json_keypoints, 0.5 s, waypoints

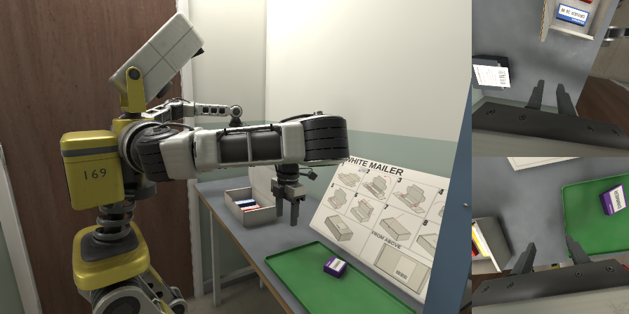R 425 -206 99, 1 0 -100, -11 -99 0, 59. L 554 269 211, 1 0 -100, -98 21 -1, 25. Base. Camera -81 -677 455, 54 81 -23, 83 -56 -1
{"right": {"points": [424.4, -206.3, 218.8, 429.5, -166.9, 98.9, 420.8, -245.6, 98.8]}, "left": {"points": [553.5, 269.0, 331.0, 532.1, 273.7, 210.9, 576.4, 264.2, 211.1]}, "base": [0.0, 0.0, 0.000]}

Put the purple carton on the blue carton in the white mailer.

{"right": {"points": [443.4, -352.4, 205.6, 436.9, -309.3, 85.3, 451.0, -397.4, 86.0]}, "left": {"points": [553.3, 269.2, 331.6, 532.0, 274.0, 211.4, 576.2, 264.5, 211.7]}}
